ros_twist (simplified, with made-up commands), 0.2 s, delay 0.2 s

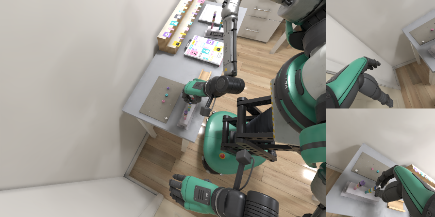R 402 34 963, 0 0 -100, 92 -40 0, 7, tips 15 36 124, 24 57 125, 6 58 125, -10 42 56, -22 42 51. L 356 348 1016, 0 0 -100, -100 0 0, 96, tips 15 12 123, 21 -106 124, 4 -106 125, -13 -107 122, -28 -104 102. Base. Camera 405 320 1537, 17 -36 -92, -97 -22 -10

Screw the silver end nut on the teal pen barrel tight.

right_twist: {linear: {x: -0.001, y: -0.003, z: -0.002}, angular: {x: 0.03, y: -0.01, z: 2.08}}
right_gripper: {position: 0.015}
right_thumb: {thumb_x: 0.000, thumb_y: -0.006, thumb_z: 0.000}
right_index: {index_x: 0.000, index_y: 0.006, index_z: 0.000}
right_middle: {middle_x: 0.000, middle_y: 0.000, middle_z: 0.000}
right_ring: {ring_x: -0.001, ring_y: -0.008, ring_z: 0.009}
right_little: {little_x: -0.002, little_y: 0.002, little_z: 0.006}
left_twist: {linear: {x: 0.000, y: 0.000, z: 0.000}, angular: {x: 0.00, y: 0.00, z: 0.00}}
left_gripper: {position: 0.096}
left_thumb: {thumb_x: 0.000, thumb_y: 0.000, thumb_z: 0.000}
left_index: {index_x: 0.000, index_y: 0.000, index_z: 0.000}
left_middle: {middle_x: 0.000, middle_y: 0.000, middle_z: 0.000}
left_ring: {ring_x: 0.000, ring_y: 0.000, ring_z: 0.000}
left_little: {little_x: 0.000, little_y: 0.000, little_z: 0.000}
cmd_vel: {linear: {x: 0.000, y: 0.000}, angular: {z: 0.00}}
